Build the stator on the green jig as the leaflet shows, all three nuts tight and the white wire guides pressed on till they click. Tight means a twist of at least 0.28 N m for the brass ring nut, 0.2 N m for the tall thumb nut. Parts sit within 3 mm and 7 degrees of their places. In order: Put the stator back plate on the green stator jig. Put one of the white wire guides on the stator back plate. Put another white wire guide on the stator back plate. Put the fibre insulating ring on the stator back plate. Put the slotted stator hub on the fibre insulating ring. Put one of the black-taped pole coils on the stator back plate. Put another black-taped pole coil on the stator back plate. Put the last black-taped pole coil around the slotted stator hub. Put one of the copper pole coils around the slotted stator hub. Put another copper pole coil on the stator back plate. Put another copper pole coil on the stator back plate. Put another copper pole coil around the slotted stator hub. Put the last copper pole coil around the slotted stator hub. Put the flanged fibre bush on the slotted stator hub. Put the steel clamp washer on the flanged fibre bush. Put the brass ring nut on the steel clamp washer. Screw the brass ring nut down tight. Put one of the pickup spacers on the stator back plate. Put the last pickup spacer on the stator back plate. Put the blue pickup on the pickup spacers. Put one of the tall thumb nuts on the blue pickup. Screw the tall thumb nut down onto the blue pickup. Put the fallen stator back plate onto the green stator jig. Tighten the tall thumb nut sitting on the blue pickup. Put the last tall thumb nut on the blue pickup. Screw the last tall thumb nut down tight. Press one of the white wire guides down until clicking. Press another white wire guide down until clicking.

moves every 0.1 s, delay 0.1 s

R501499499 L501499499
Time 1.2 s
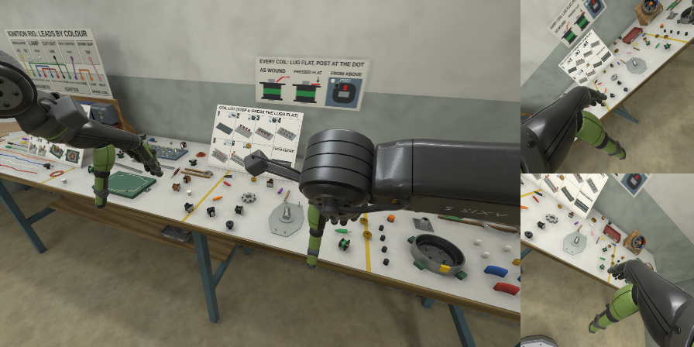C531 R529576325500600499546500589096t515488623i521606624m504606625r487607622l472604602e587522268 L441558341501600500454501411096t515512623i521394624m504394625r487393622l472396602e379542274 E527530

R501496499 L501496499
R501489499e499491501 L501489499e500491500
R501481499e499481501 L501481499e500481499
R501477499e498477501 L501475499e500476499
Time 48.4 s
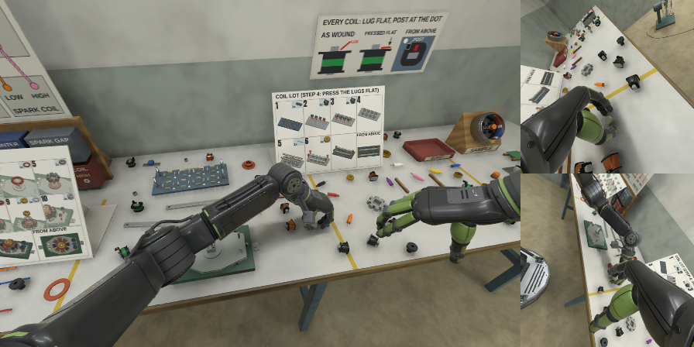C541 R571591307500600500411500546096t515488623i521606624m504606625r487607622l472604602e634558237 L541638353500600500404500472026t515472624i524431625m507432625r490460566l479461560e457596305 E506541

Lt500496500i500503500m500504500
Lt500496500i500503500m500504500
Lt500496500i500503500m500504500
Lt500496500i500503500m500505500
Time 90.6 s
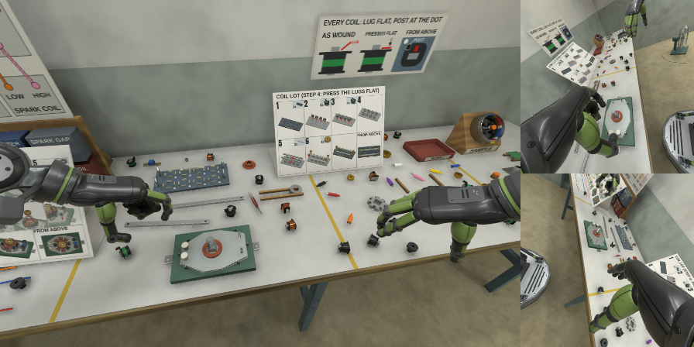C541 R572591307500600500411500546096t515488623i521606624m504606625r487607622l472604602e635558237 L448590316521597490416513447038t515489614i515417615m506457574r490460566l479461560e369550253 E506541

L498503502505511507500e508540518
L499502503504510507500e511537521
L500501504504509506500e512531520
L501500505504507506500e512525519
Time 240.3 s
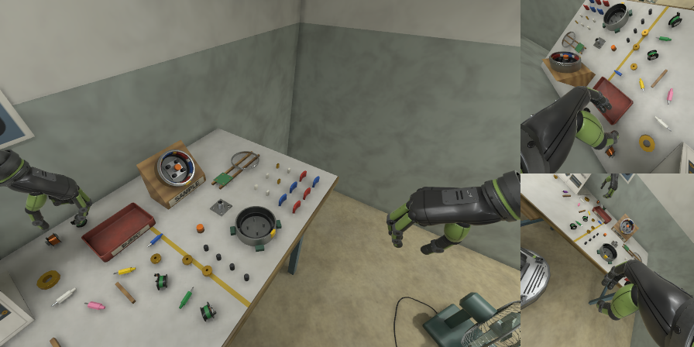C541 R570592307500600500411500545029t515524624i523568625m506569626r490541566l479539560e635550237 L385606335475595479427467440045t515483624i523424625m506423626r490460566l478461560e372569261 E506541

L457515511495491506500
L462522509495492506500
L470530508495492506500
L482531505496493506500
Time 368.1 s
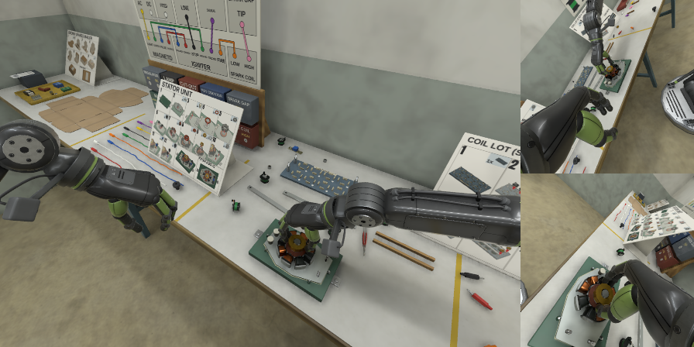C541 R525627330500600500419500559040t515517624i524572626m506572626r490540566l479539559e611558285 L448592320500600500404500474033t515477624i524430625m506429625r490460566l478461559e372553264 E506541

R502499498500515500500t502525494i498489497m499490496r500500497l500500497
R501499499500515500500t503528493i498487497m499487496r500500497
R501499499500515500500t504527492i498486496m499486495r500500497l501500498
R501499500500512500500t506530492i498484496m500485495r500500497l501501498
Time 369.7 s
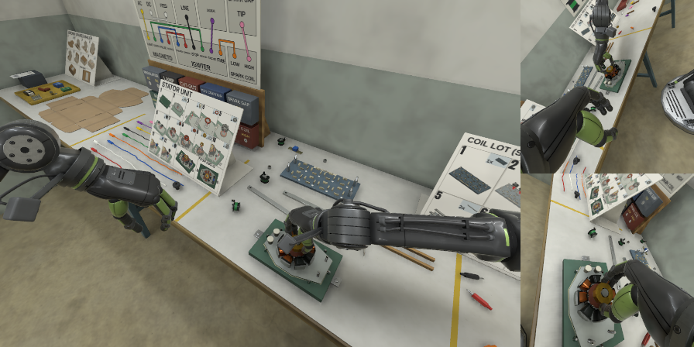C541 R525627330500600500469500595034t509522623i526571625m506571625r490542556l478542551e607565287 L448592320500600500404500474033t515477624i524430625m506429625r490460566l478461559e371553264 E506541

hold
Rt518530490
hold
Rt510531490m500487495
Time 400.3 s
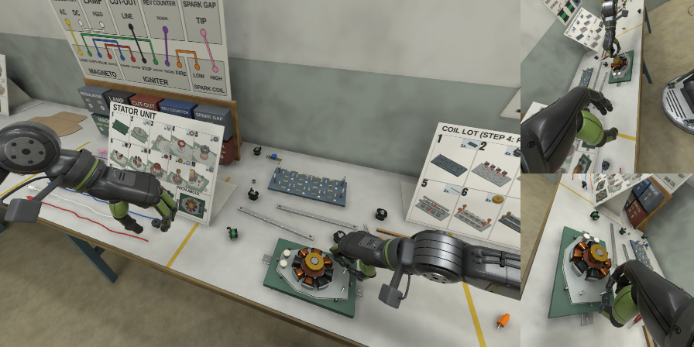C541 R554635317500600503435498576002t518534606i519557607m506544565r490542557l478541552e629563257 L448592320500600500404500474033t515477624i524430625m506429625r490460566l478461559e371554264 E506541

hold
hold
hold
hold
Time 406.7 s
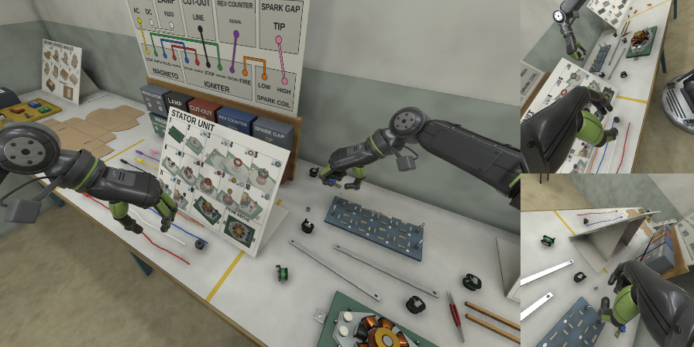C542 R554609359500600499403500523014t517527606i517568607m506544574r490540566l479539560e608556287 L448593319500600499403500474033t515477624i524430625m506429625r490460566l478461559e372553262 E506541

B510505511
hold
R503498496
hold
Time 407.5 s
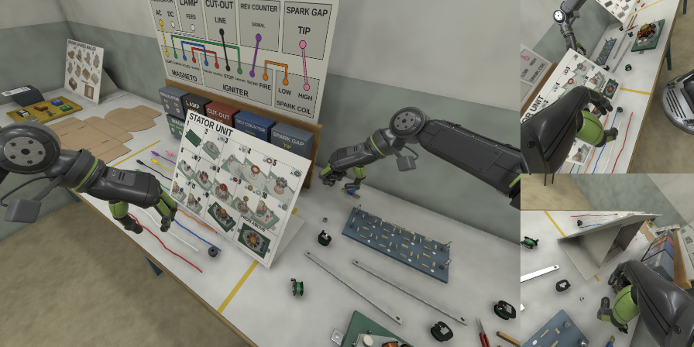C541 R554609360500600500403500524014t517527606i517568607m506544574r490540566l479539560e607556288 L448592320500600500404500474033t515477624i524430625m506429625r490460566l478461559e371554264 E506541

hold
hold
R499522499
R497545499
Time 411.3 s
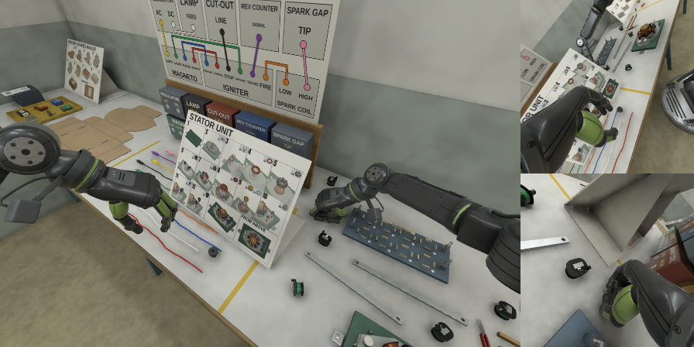C541 R551646360500600500403500523002t518534606i518558607m506544571r490540562l479539556e600575291 L448592320500600500404500474033t515477624i524430625m506429625r490460566l478461559e372554264 E506541

Rm500500497r500500497l500500498
hold
R501499499m500500497r500501498l500501498
R501495499
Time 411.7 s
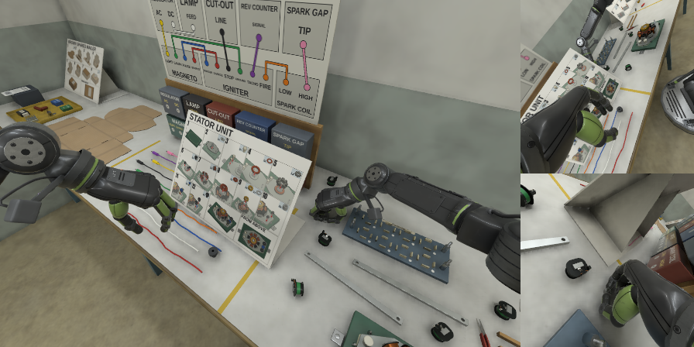C541 R551646360500600500403500523002t518534606i518558607m506544567r490540559l479539554e600575291 L448592320500600500404500474033t515477624i524430625m506429625r490460566l478461559e371554264 E506541

R501488499
R501478498i501496498m500501499r500501499l500501499
R501468498
R500458499
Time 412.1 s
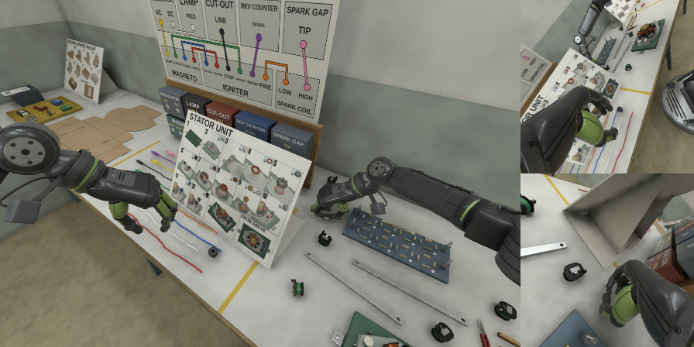C541 R552640360500600500403500523002t518534606i518558608m506544565r490541558l478541552e601573290 L448592319500600500404500474033t515477624i524430625m506429625r490460566l478461559e371554264 E506541

R500452498500498500500e507475501
R500450496500493500500e504474502
R499453489500489500500e505477499
R497460477500487501500
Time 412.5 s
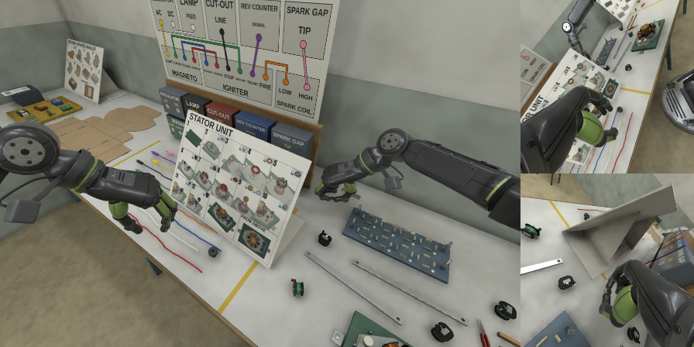C541 R551619359500600501401500517002t518534606i519558608m506545565r490541558l478541552e605562290 L448592319500600500404500474033t515477624i524430625m506429625r490460566l478461559e371554264 E506541

R497471465499485500500
R497483456499484500500
R496492451500484500500
R496498450500485500500e517498483
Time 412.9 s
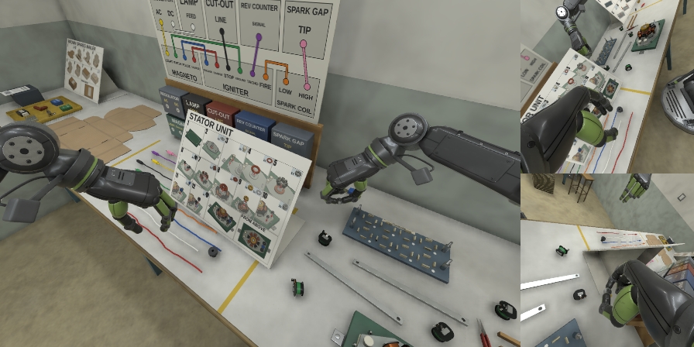C541 R550608343500600501400500494002t518534606i519558608m506545565r490541558l478541552e611557285 L448592319500600500404500474033t515477624i524430625m506429625r490460566l478461559e371554264 E506541

R495500450499485500500e516498482
R495501450499484500500e514500483
R495500451499484500500e512501485
R495501450499484500500e511500486
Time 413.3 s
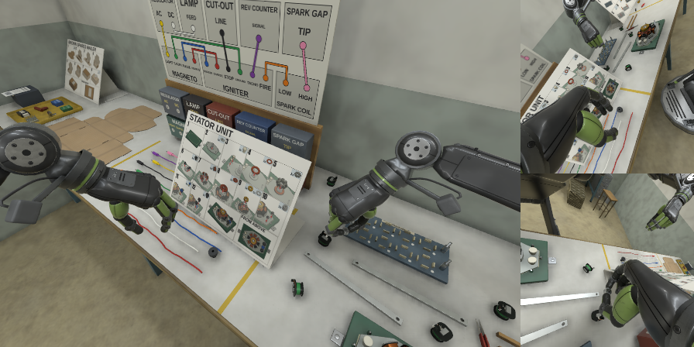C541 R547609321500600501404500471002t518534606i519558608m506545565r490541558l478541552e618557277 L448593320500600500404500474033t515477624i524430625m506429625r490460566l478461559e371554264 E506541

R495500450499484500500
R495499450499484500500
R495500453500486500500
R496500461500488501500
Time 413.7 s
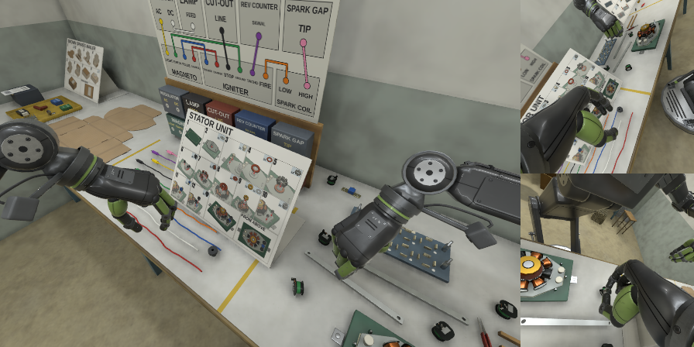C541 R545607300500600500414501449002t518534606i519558608m506545565r490541558l478541552e623556271 L448591320500600500404500474033t515477624i524430625m506429625r490460566l478461559e371554264 E506541

R497500472499491501500
R499500487
R500499496
hold
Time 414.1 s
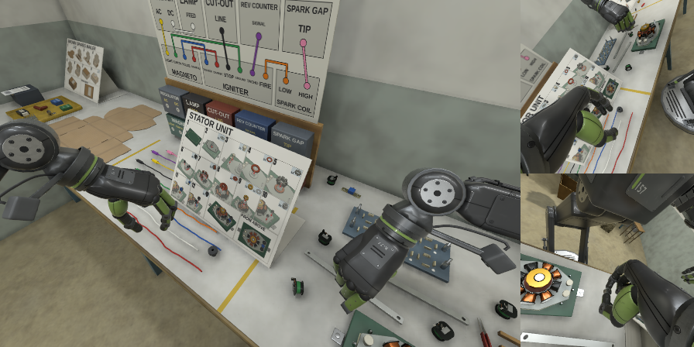C541 R544607290500600500420500440002t518534606i519558608m506545565r490541558l478541552e624557268 L448591320500600500404500474033t515477624i524430625m506429625r490460566l478461559e372554264 E506541

hold
B499499500
B493492500
B483483501
B473473501
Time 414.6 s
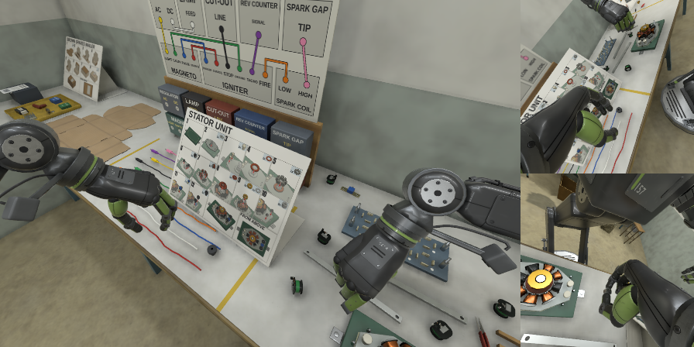C542 R545607290500600499420500440002t518534606i519558608m506545565r490541558l478541552e625556267 L448592319500600499404500474033t515477624i524430625m506429625r490460566l478461559e372553264 E506541

B466466501
B461461502
Rt501502500r499501500 B459458502
B459458502
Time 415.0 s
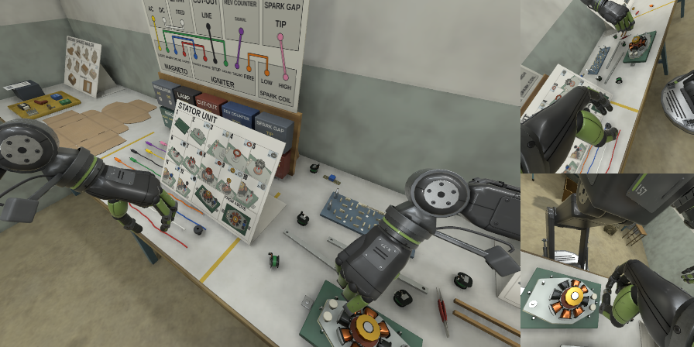C541 R544607290499600500420500440002t518534606i519558608m506545565r490541558l478541552e623556270 L448591319500600500403500474033t515477624i524430625m506429625r490460566l478461559e369553267 E506541

B462461501
B467466501
B475474501
B483483501
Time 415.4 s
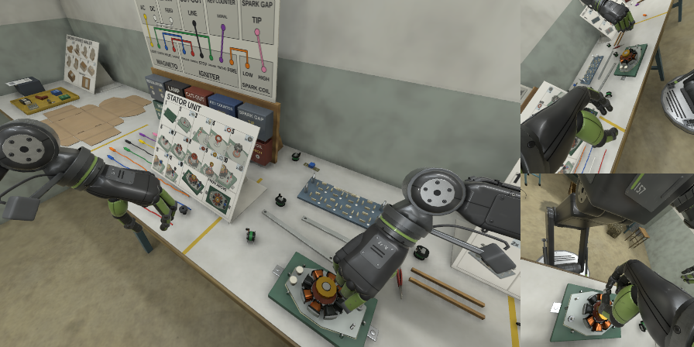C541 R544607291499600500420499440003t518533607i519557608m506545565r490542558l478541552e622557271 L447591320499600500404499474033t515477624i524430625m506429625r490460566l478461559e369554267 E506541

B492493500
hold
hold
hold
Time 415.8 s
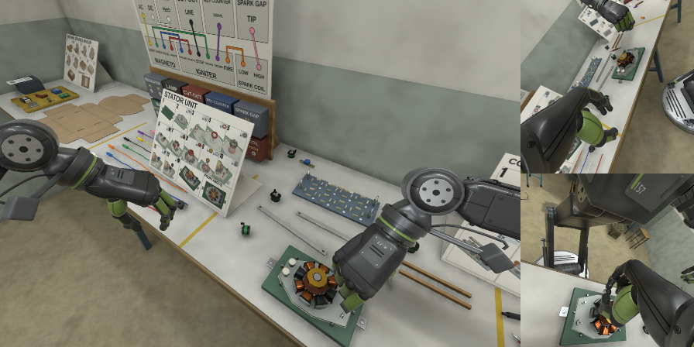C541 R544607291500600500420500440003t518533607i519557608m506545565r490542558l478541552e624557269 L447591320500600500404500474033t515477624i524430625m506429625r490460566l478461559e371554265 E506541

hold
hold
hold
hold
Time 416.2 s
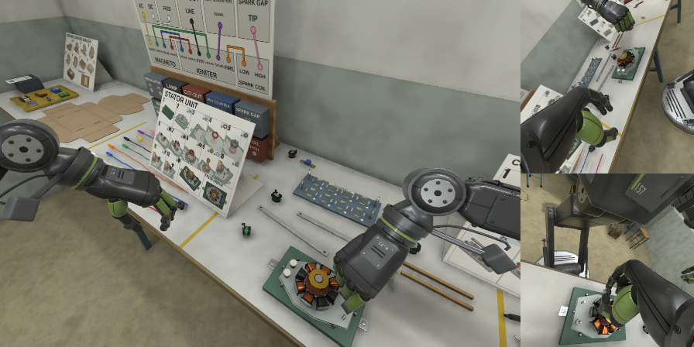C541 R544607290499600500420500440003t518533607i519557608m506545565r490542558l478541552e624557268 L448591320500600500404500474033t515477624i524430625m506429625r490460566l478461559e371554264 E506541

hold
hold
R499512499
R498526499
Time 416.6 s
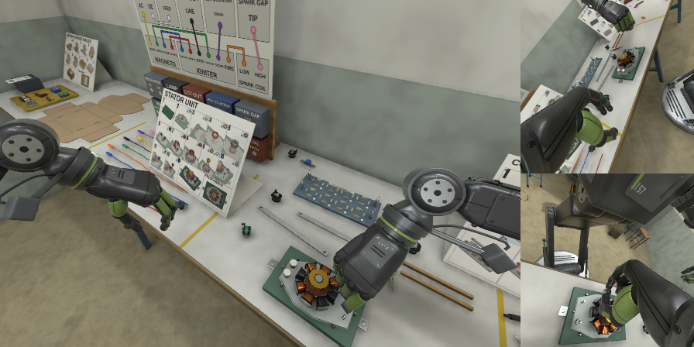C541 R544608291500600500420500440003t518533607i519557608m506545565r490542558l478541552e625557268 L448591320500600500404500474033t515477624i524430625m506429625r490460566l478461559e372554264 E506541

R499538499
R500544499
R501540499501500499500e497513502
R501531499
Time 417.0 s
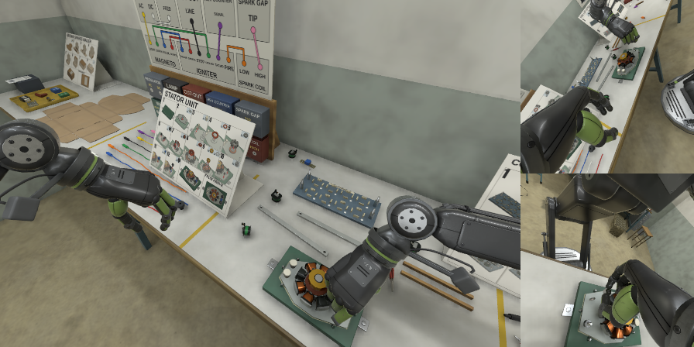C541 R543626290500600499420499440003t518533607i519557608m506545565r490542558l478541552e623564269 L448591320500600500404500474033t515477624i524430625m506429625r490460566l478461559e371554264 E506541

R500516499
hold
hold
hold
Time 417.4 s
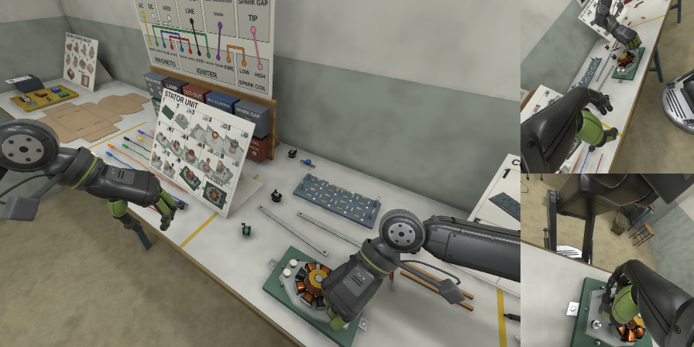C541 R543632290500600500420500440003t518533607i519557608m506545565r490542558l478541552e622566270 L448591320500600500404500474033t515477624i524430625m506429625r490460566l478461559e371554264 E506541

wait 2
R503501501500500501500
R506502502501500501500t499503499
R505502501501500501500
R502502500
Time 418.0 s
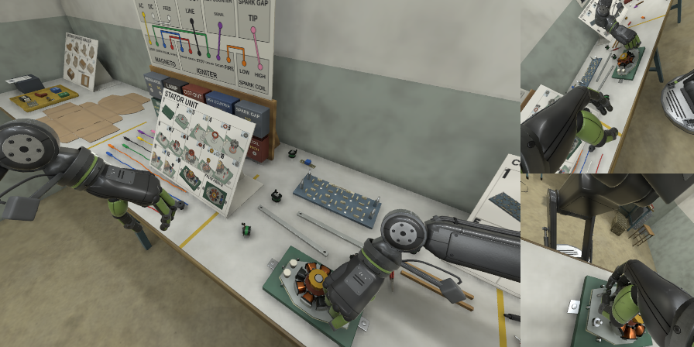C541 R544632291500600501420500440003t518533607i519557608m506545565r490542558l478541552e623566269 L448591320500600500404500474033t515477624i524430625m506429625r490460566l478461559e372554264 E506541

R500502499
R500502499
R500503499
R500504499
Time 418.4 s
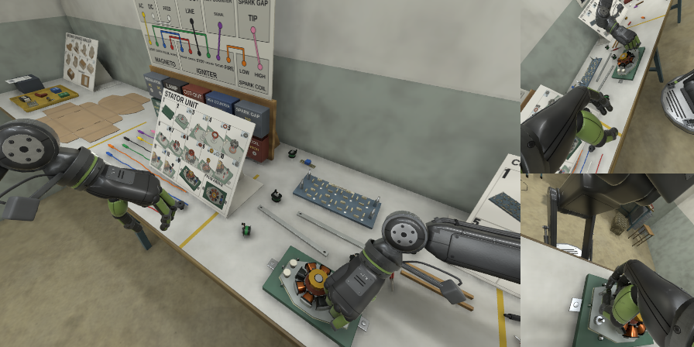C541 R545634291499600501420500440003t517533607i519557608m506545565r490542558l478541552e623567269 L448591320500600500404500474033t515477624i524430625m506429625r490460566l478461559e371554264 E506541

R501503499
hold
hold
hold
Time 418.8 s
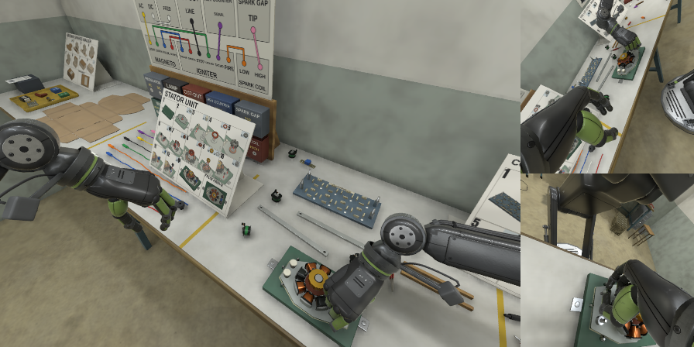C541 R545635291499600501420500440003t517533607i519557608m506545565r490542558l478541552e623568269 L448591320500600500404500474033t515477624i524430625m506429625r490460566l478461559e372554264 E506541

R500503499
R500508499
R500509500
R501508500
R501506499
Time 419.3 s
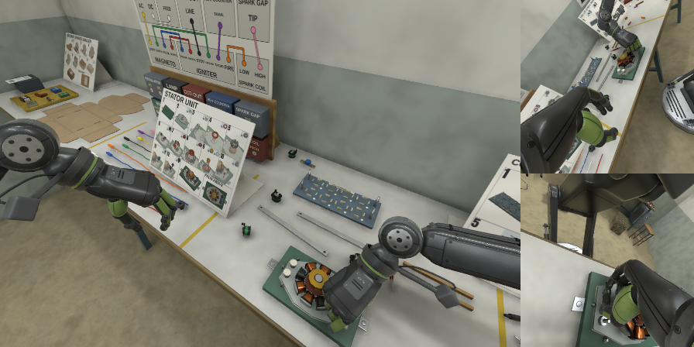C541 R545638291499600501420500440003t517533607i519557608m506545565r490542558l478541552e622569269 L448591320500600500404500474033t515477624i524430625m506429625r490460566l478461559e371554264 E506541

R501505499
hold
R501503501t500502499
Rt500501500i500499500
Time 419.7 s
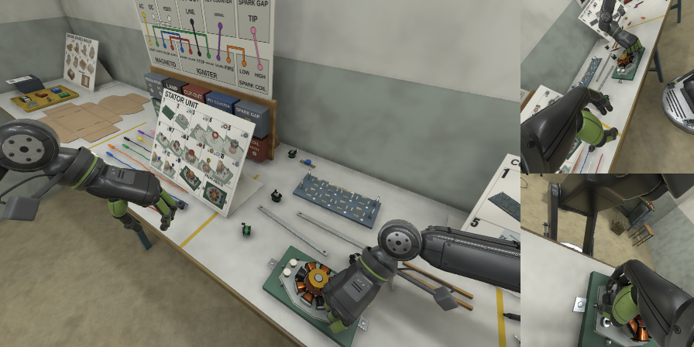C541 R545639291498600502420499440003t517533607i519557607m506545565r489542558l478541552e622570269 L448591320500600500404500474033t515477624i524430625m506429625r490460566l478461559e372554265 E506541

Rt500499500i500501500
Rt500496501i500504500
Rt500495501i499506500
Rt499491499i498512500m500499504r501498503l500500502
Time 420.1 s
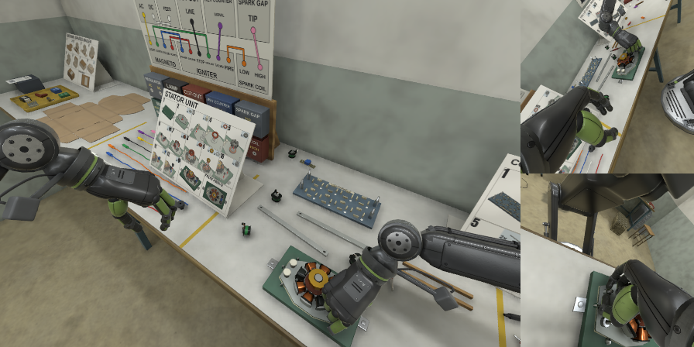C541 R545639291498600502420499440005t517531607i519559608m506545565r489542558l478541552e622570269 L448591320500600500404500474033t515477624i524430625m506429625r490460566l478461559e372554265 E506541

Rt500495499i498512500m500499507r501498506l500500503
Ri498511501m500499507r500499506l500499504
Ri498508501m500500505r500500507l500500503
Rr500500506l501498503
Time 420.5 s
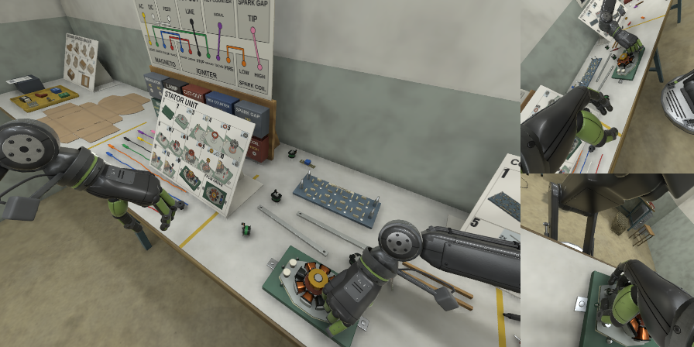C541 R545639291498600502420499440016t517524607i517568606m506543571r490540562l478541555e622570269 L448591320500600500404500474033t515477624i524430625m506429625r490460566l478461559e371554265 E506541

R498501501i499506502m500500503r500500506l501499503
Rr500501505
Rm500500503l500500501
Ri499505503
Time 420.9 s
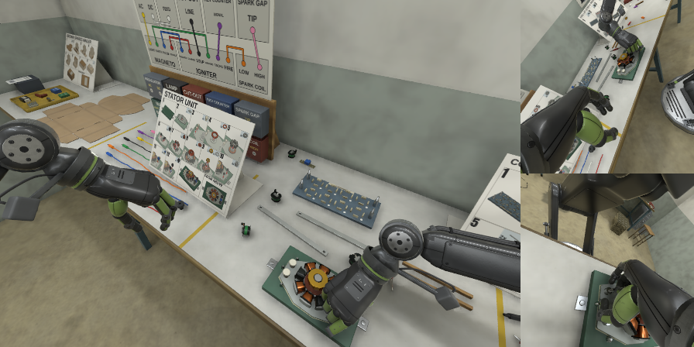C541 R545639291498600502420499440017t517524607i517570606m506543573r490539568l479539559e622570268 L448591320500600500404500474033t515477624i524430625m506429625r490460566l478461559e371554265 E506541

Rm499501502
R497501500r501501501
R497497500
R497490500i499504503
R498479500i499502502r500500499
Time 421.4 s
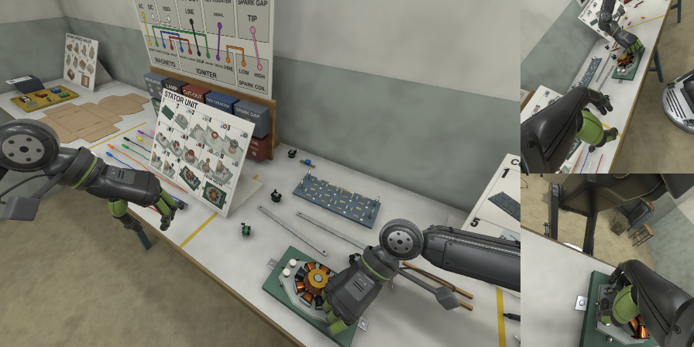C541 R545639291498600501420499440019t517524607i517572608m506544575r491540570l478539559e622569268 L448591320500600500404500474033t515477624i524430625m506429625r490460566l478461559e371554265 E506541

R500469499i500497499m501499499r499500497
R501459498500501500500i501495498r499500497e503482499
R501453499500503500500e505478497
R504461500499509500500
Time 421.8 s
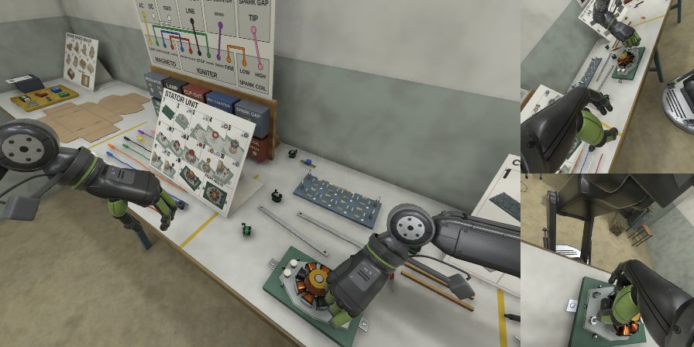C541 R545626291499600501420500441018t517524607i517571609m506543575r490541567l478539559e624564268 L448591320500600500404500474033t515477624i524430625m506429625r490460566l478461559e372554264 E506541

R507472502499516500500
R511477505499519500500
R514479506500519500500
R516481507500519500500
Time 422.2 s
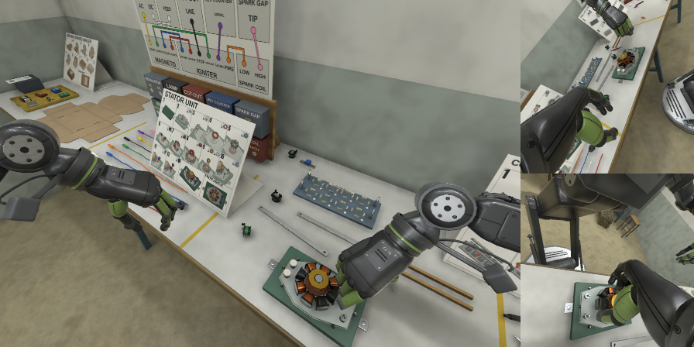C541 R548612293499600501409500458017t517524607i517569608m506543575r490541567l478539559e628558261 L448592320500600500404500474033t515477624i524430625m506429625r490460566l478461559e372554264 E506541

R517483508500518500500
R518484509500518500500
R519485509500519500500
R519486509500519500500
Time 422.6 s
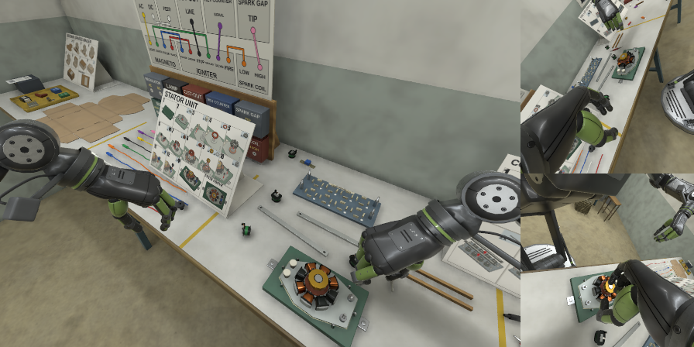C541 R555604297500600501401500486017t517524607i517569608m506543575r490541567l478539559e632555251 L448592320500600500404500474033t515477624i524430625m506429625r490460566l478461559e371554264 E506541

R519486510500519500500
R519486510499518500500
R519486509500518500500
R519486509500518500500
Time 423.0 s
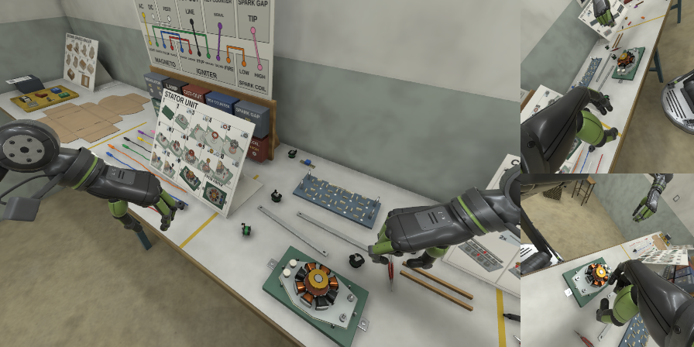C541 R563598302500600500401500515017t517524607i517569608m506543575r490541567l478539559e634553242 L448591320500600500404500474033t515477624i524430625m506429625r490460566l478461559e371554265 E506541

R518486509500518500500
R515488507500516500500
R512490506500512500500
R507494503500506500500
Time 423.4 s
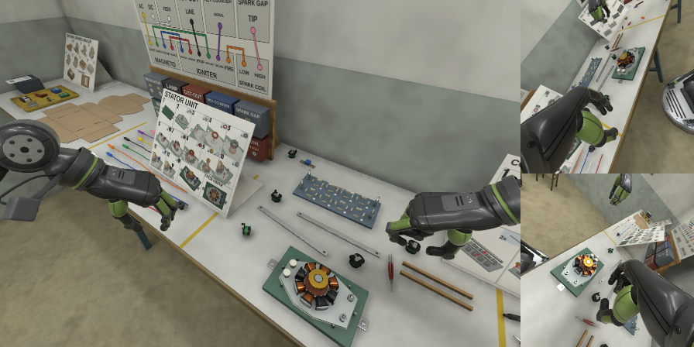C541 R571593306500600500409500541017t517524607i517569608m506543575r490541567l478539559e635552236 L448591320500600500404500474033t515477624i524430625m506429625r490460566l478461559e371554265 E506541

hold
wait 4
R499500499
hold
hold
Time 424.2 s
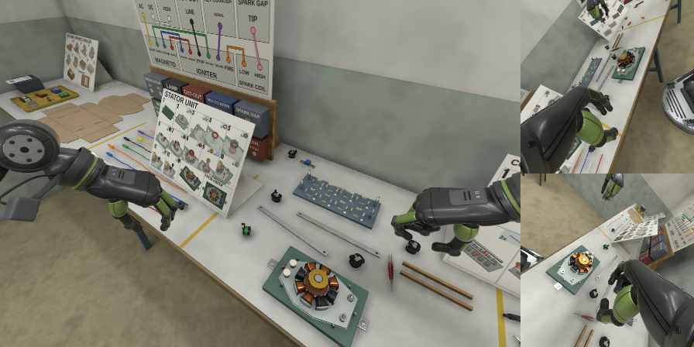C541 R572592307500600500411500546017t517524607i517569608m506543575r490541567l478539559e635552235 L448591320500600500404500474033t515477624i524430625m506429625r490460566l478461559e371554265 E506541

R500499499
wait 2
B500500496
B500500489
B500500481
B500500473
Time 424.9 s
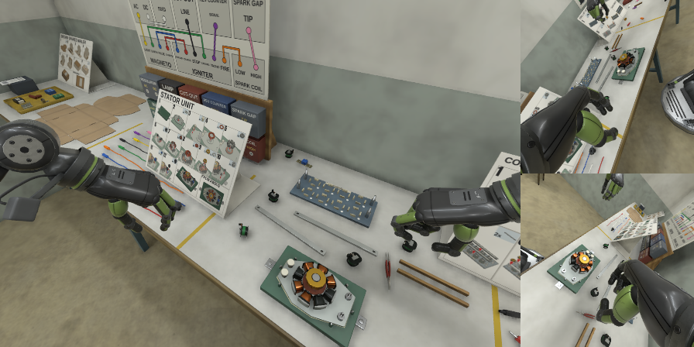C541 R573592306500600500411500546017t517524607i517569608m506543575r490541567l478539559e635552236 L448591320500600500404500474033t515477624i524430625m506429625r490460566l478461559e371554264 E506541

B500500466
B500500459
B500500453
B499500447
